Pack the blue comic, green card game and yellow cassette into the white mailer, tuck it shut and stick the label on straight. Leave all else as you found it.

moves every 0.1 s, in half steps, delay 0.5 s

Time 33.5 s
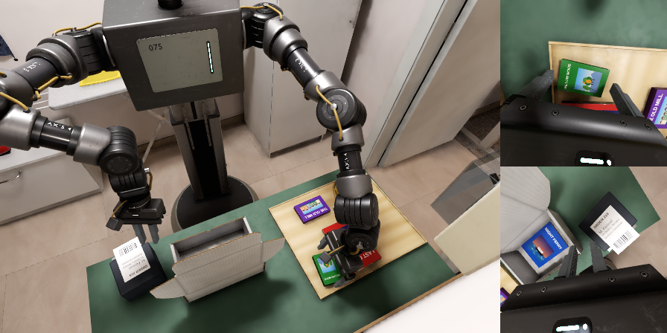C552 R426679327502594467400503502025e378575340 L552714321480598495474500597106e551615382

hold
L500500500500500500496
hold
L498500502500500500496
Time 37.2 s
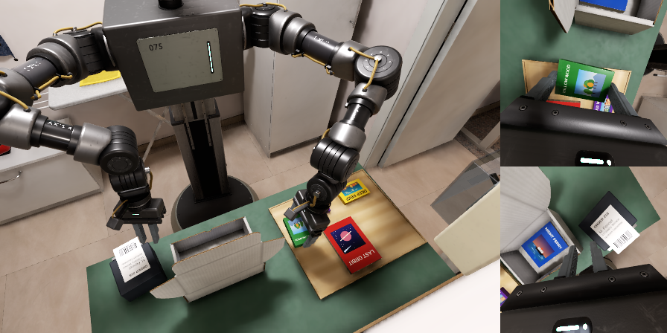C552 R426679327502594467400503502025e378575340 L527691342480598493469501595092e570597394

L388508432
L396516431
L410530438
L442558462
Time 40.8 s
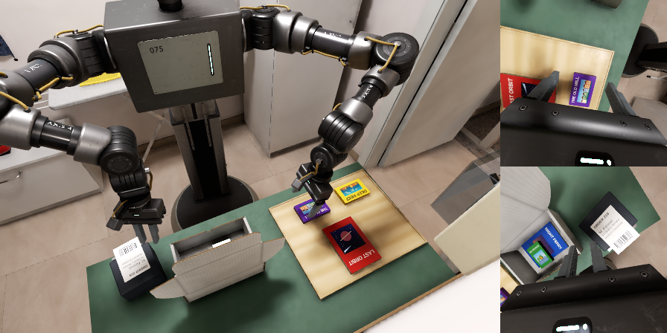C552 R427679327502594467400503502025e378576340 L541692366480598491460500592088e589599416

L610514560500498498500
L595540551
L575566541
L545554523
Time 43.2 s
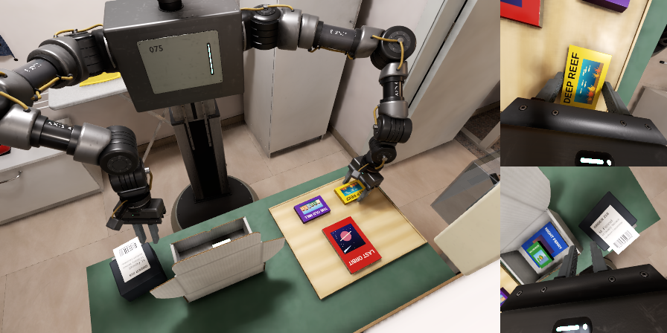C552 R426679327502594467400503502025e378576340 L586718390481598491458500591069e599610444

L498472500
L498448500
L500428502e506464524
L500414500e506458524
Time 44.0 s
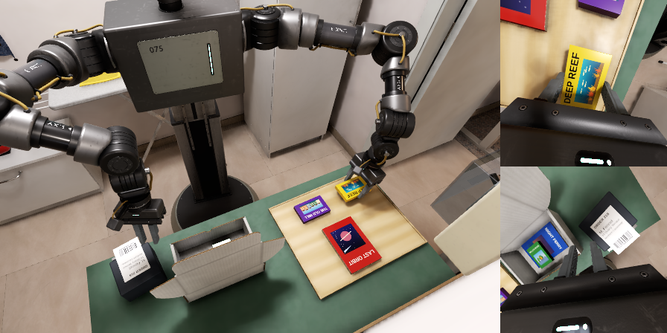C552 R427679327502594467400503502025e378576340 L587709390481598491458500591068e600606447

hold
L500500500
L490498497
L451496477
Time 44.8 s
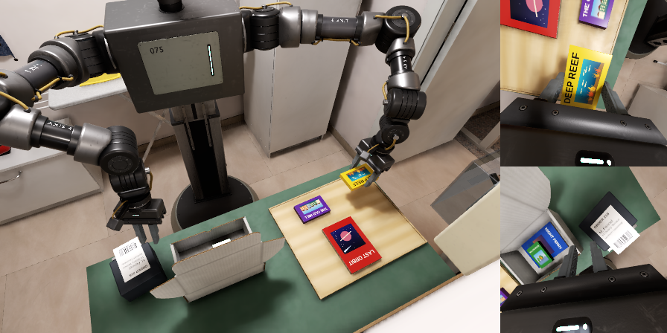C552 R427679327502594467400503502025e378576340 L586695390481598491458500591068e601600451

L380494440498502500500e459492399
L382494440
L384494440500502502500
L382496440500502502500
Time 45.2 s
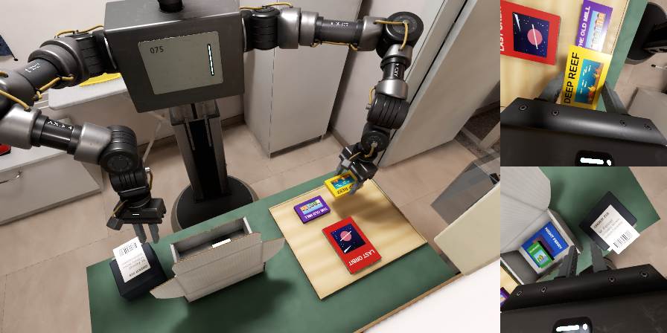C552 R426679327502594467400503502025e378576340 L569695380481598492459500591068e599600441

L382496440500502500500
L382494438500502500500
L384494440500502500500e416500410
L384496442e410498416
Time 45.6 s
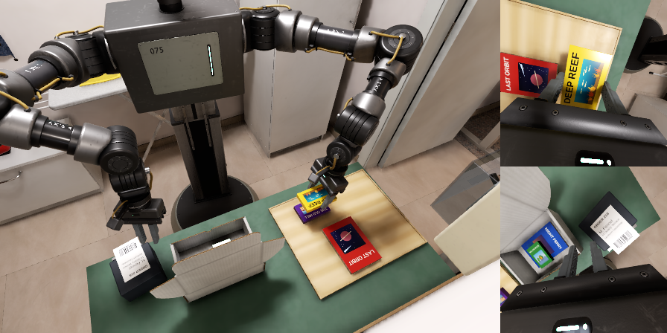C552 R426679327502594467400503502025e378576340 L545694368482598491460500592068e591599421

L384494440498502500500e405500423
L382494438e397502427
L384494440e396506437
L382494440e390500442
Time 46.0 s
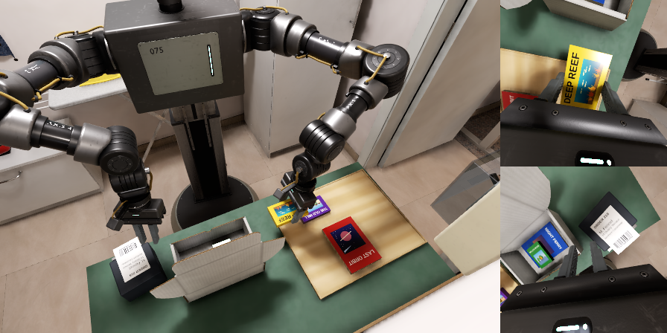C552 R426679327502594467400503502025e378576340 L520693355481598493461499592068e577600400

L390504444
L413524454
L444560472
L477576486
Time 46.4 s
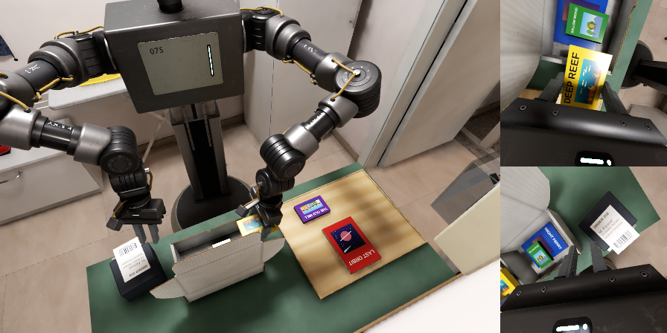C552 R426679327502594467400503502025e378575340 L493692341481598492462500593068e551600381

L496578496
L504564502
L502546502500502500510
L502524502
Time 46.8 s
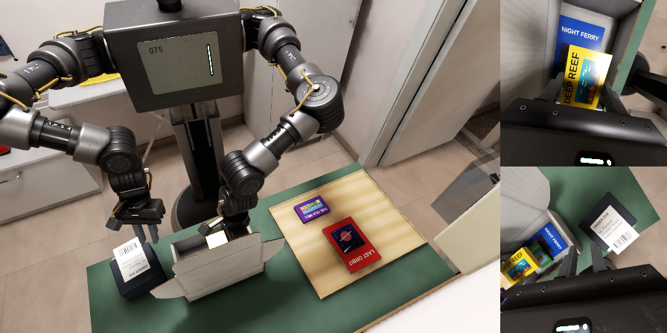C552 R426679327503594467400504502025e378576340 L475697332481598492462500593068e532605373

L500508500500500500500
hold
hold
hold
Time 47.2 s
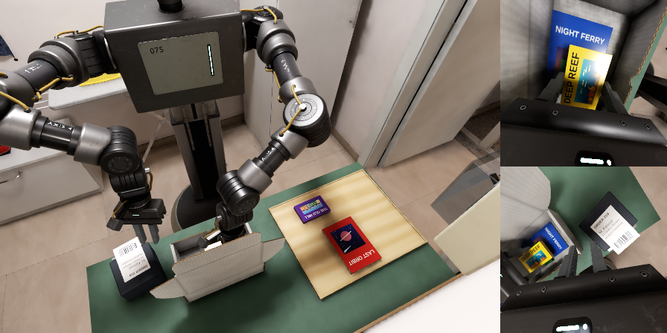C552 R427679327502594467400503502025e378576340 L474711331481598492462500593068e528614372

hold
R497484484503470508500 L500458500
R494468470509438515500 L502416502500500500496
R493458459513424517500e443490508 L510392505
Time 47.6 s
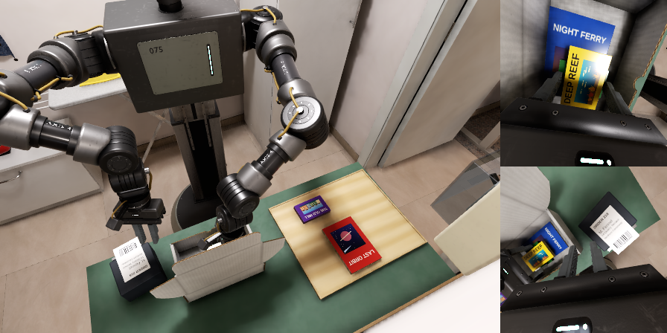C552 R426679327502594467400503502025e378576340 L474712331481598492462500593078e528615373

R493460461513422517500e453494507 L519396517500500500481
R495460462511420515500e469488508 L546410537
R497460458509418513500e483476511 L574424557500500502481
R503464458509420509500e495478510 L594432563
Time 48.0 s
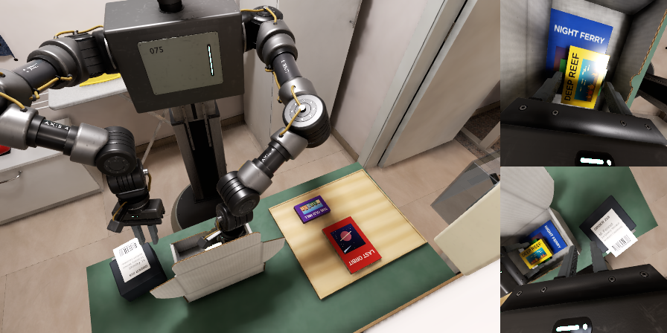C552 R426676324504595470402498483025e374574341 L475704331481598492462500593078e530609373

R507466456510420507500 L598430557500500504484
R511472455508418507500e516500497 L600422537
R515480455506420504500e529508492 L598422511500500504497
R523490453506418500500 L590428470
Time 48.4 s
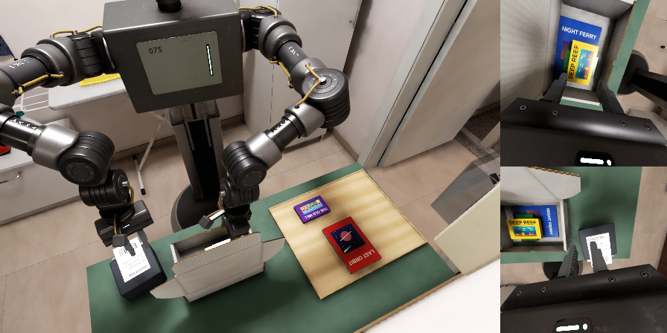C552 R424669317507598480422493438025e368573342 L480687336481598492462500593052e538599375

R533498450506418498500e561518488 L579444435500500504500
R550504441506418498500e589532486 L551474401
R556512438506424496500e611542488 L526504387500500502500
R541510455502452496500e580528495 L505514422
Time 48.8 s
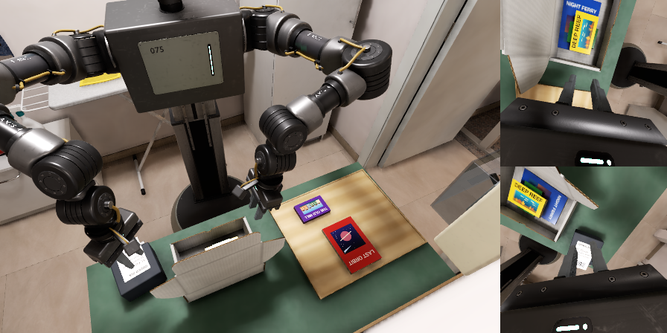C552 R427662307510599492474495404025e371570343 L503670346478597490462501593026e563586390

R517504479500480498500e532514500 L498508466
L496500498
hold
hold
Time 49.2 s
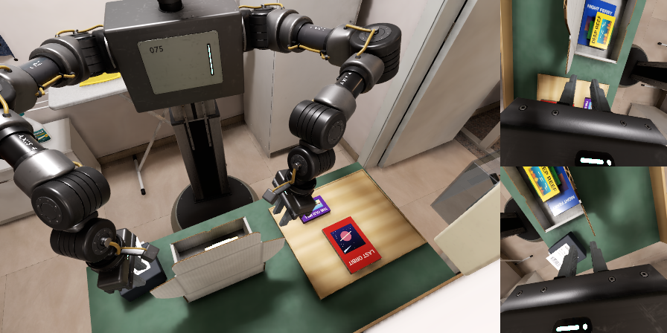C552 R434662298512599503523500403025e381574341 L514662332476597490462500593026e564583391

hold
hold
R502502496 L500504496
R502500500 L500502498
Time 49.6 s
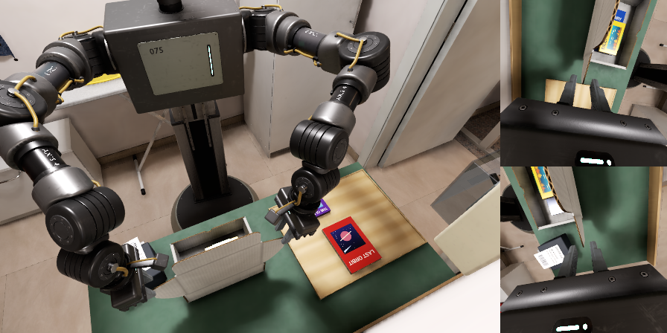C552 R438663294513599506537500407025e392578340 L514664325476597490462500593026e557584386

hold
hold
hold
hold
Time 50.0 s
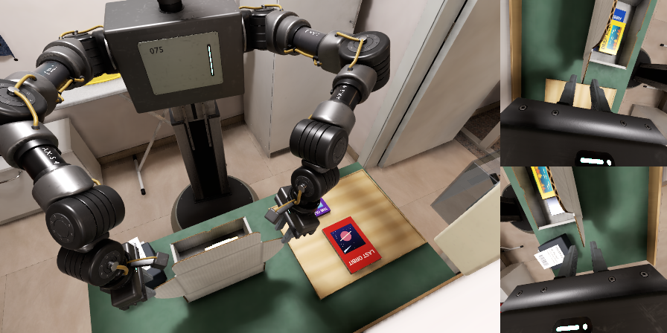C552 R438664293513599506537500407025e392578340 L514665324476597490462500593026e557584386

R504524504 L492524499
R505546510498500500493 L486546499500502500493
R505556510 L484556499
R504546504500502500500 L488544495500500500500
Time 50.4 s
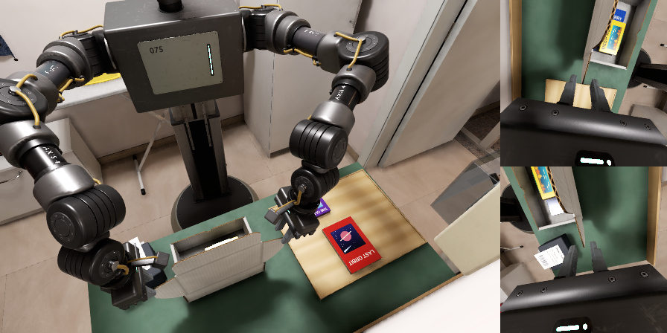C552 R438663293513599505537500407025e393578340 L514665324476597490462500593026e557584386

R502528504500508500500 L492526499500492500493
R500508506500516500493 L496510504500484500500
R497498512500524500500 L495500510500476500495
R497498516500532500496 L493498514500466500500
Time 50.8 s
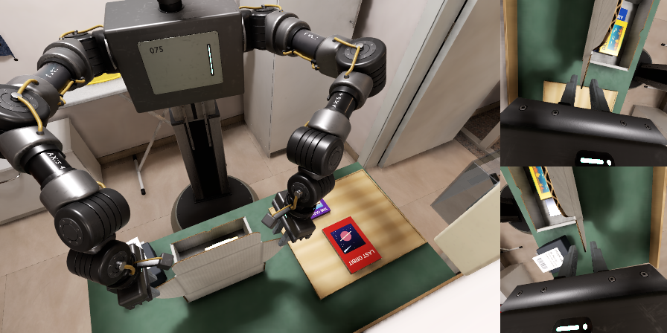C552 R439669295513599505537500407025e392580339 L512670324476597490463500593020e556587385

R497500520500546500500 L489498515500452500497
R498500524500560500497 L485498515500442500500
R502500528500566498500 L483500515500434500500
R504500528500568500500 L481498515500432500500e494504496
